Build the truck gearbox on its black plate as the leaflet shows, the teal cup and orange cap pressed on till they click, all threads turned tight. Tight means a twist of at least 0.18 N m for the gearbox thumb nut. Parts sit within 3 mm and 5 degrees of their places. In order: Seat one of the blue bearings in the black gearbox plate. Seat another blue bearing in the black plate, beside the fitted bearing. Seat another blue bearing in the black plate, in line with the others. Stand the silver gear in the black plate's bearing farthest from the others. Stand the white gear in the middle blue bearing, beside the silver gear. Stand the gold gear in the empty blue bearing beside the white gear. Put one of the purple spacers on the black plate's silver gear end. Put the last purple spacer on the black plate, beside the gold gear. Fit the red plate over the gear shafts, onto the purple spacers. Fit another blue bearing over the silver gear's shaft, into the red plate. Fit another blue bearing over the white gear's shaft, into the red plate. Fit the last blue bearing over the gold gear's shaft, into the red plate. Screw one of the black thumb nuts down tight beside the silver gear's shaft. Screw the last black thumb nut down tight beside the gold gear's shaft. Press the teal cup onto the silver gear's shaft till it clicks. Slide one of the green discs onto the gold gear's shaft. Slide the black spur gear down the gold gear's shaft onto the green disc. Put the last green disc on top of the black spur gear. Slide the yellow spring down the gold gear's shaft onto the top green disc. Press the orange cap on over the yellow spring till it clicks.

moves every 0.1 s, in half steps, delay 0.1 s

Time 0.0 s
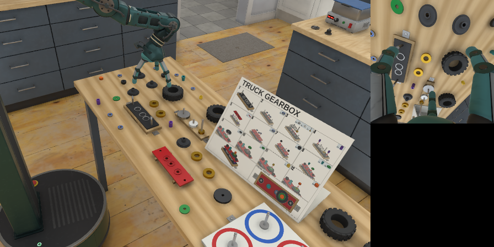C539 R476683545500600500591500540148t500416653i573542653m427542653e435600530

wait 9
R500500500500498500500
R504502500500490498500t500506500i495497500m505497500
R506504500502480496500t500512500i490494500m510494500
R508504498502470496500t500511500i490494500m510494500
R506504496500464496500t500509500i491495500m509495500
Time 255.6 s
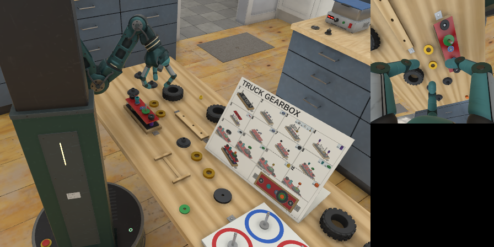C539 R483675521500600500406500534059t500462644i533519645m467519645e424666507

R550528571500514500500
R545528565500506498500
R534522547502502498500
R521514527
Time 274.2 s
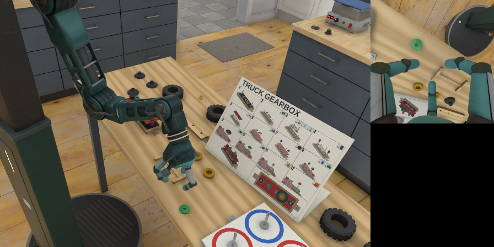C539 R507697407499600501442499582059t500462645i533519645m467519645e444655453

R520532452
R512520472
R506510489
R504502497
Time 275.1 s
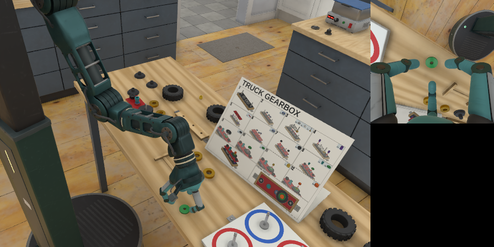C539 R511702398499600500442500582055t500464643i531518642m469518642e447652449

Rt500502496i497498496m504498496
Rt500501499i497498498m503498498
Rt500501499
Rt500502500
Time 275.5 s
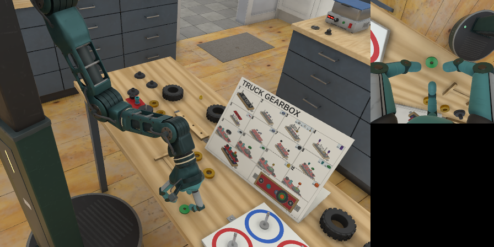C539 R511702398500600500442500582047t500467637i527516637m473516637e447652449

Rt500501501m501499499
Rt500503500i494496497m507496497
Rt500502499i499500500m501500500
R500502500i501501501
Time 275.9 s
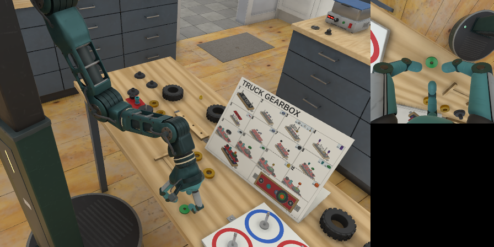C539 R511703398499600500442500582039t500470637i523513635m477513635e447652449

R500510500
R502522501
R502538501
R504546502
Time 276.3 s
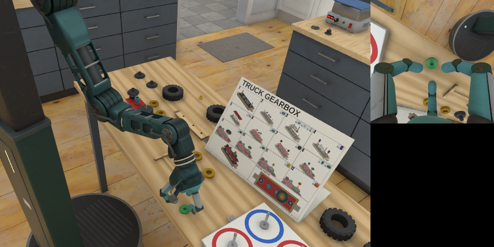C539 R511705398500600500442500582042t500471636i525515637m475515636e447652450

R502542501
R502532501
R500520500
R500512500
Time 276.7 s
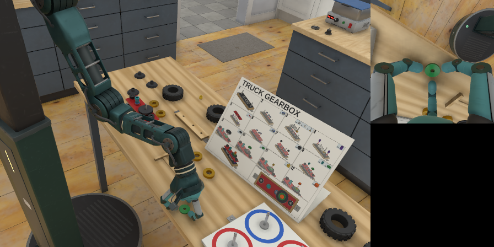C539 R512713398499600500442499582042t500471636i526515637m475515636e447652450

hold
hold
Rt500504500i497498500m503498500
Rt500505500i496498500m504498500
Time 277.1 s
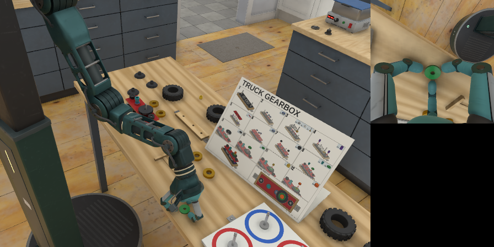C539 R512714398500600500442500582042t500471636i525515636m475515636e447652449

Ri496498500
Rt500503501i496498501m504498501
Rt500502501i496498501m504498501
Rt500503500i496498500
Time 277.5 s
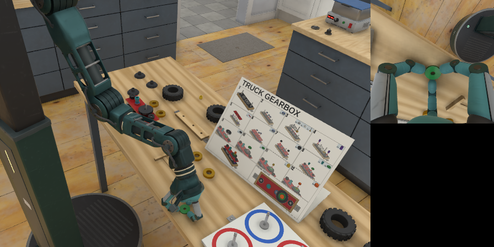C539 R512714398500600500442500582033t500476636i521512636m479512636e447652449

R499504502500500500500t500503500i498499500
Rt500499499i498499499m502499499
Rt500501498i496498497m504498497
Ri495497497m505497497
R497500501
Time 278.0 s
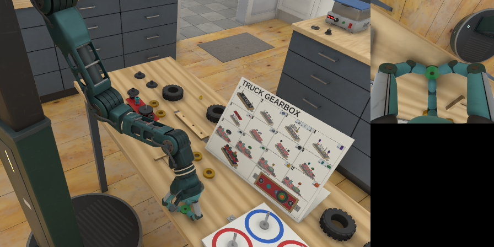C539 R512714398500600500442500582028t500477636i519511636m481511636e447652450

R497488501
R496474503i497498499m503498499
R498458508t500503499i496498498m504498498
R493454521
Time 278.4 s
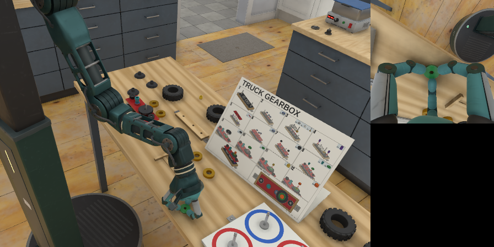C539 R511711399500600500442500582027t500477636i518511636m482511636e446653450

R485458542
R475464561
R468464583500498500500m504497498
R464464596500496500500m504497498
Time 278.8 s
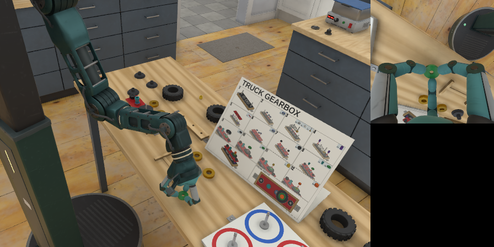C539 R509703406500600499442500582027t500477636i518511636m482511636e442655455

R461464601502494501500
R460466603502494501500
R460466603502492501500
R460468603501490503500
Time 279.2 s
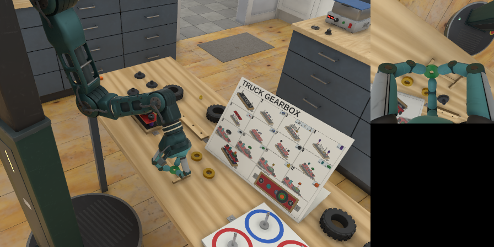C539 R500695429501600499439501579027t500477636i518511636m482511636e429660466

R462470604502486501500
R461472606502484501500
R461474606502482501500
R461476606501478503500
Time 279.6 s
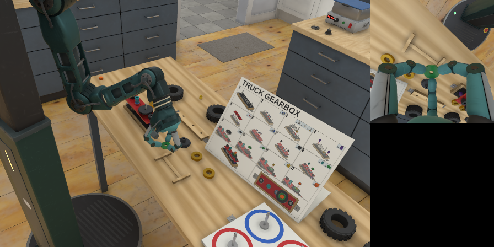C539 R492688450501600499431501573027t500477636i518511636m482511636e420662471

R461478606502476501500i497497498m504497497
R461480606502472501500i497497498m503496497
R460482608502470501500i497497498m503496497
R460484608501468503500i497497498m503496497
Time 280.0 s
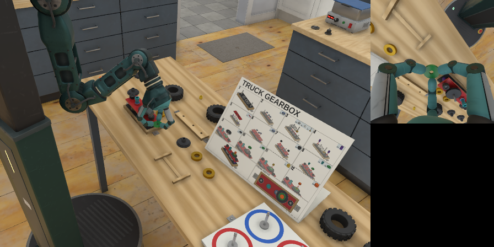C539 R485684469501600499421501562027t500477636i518511636m482511636e415662471

R462486609502466501500i497497498m503496497
R463486607502466501500i497497498m503496498
R466488597502468501500i497497498m503496498
R471490582502472501500i497497498m503496498
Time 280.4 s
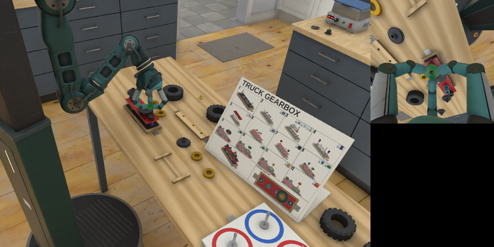C539 R475681494501600499408501539027t500477636i518511636m482511636e415662471

R480494557502480501500i497497498m503496498
R489496535501488503500i497497498m503496498
R496498516i497497498m503496498
R501500507502498501500i497497498m503496498
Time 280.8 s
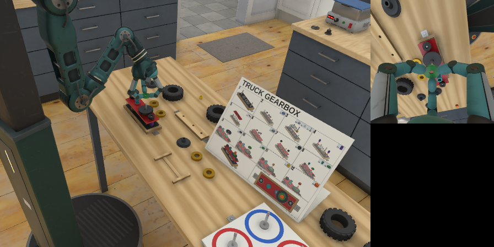C539 R472679504500600499404500528027t500477636i518511636m482511636e417662473

R501500503i497497498m503496497
Ri497497498m503496497
Rt500504498i498497499m503496498
Ri498497498m503496498
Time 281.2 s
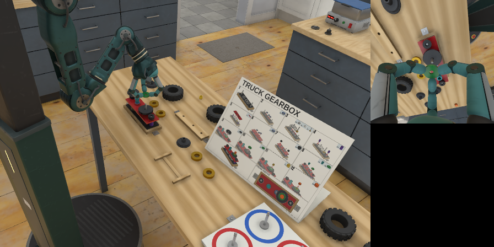C539 R472679504500600500404500527027t500477636i518511636m482511636e417662473

R500502500i498496498m503496498
R500510500i497496498m503496498
R498520499i498496498m503496498
R497530501i498496498m503496498
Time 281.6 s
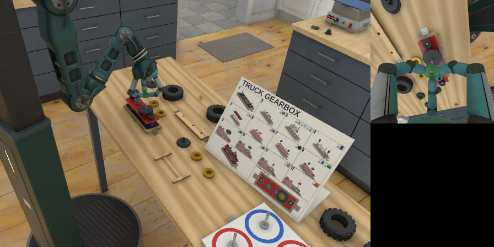C539 R472680504500600500404500527027t500477636i518511636m482511636e416662473

R497534501i498496498m503496498
R497530501i498496498m503496498
R500522500i498496499m503496498
R500516500i498496499m503496498
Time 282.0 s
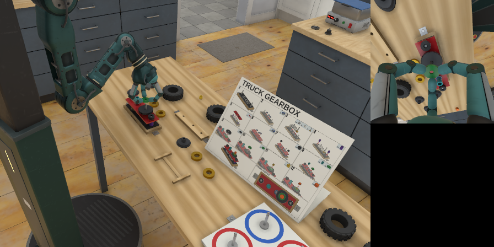C539 R471687505500600500404500527027t500477636i518511636m482511636e413662469

R500514500i498496498m503496498
R500510500i498496498m503496498
R500508500i498496498m503496498
R500508500i498496498m503496498
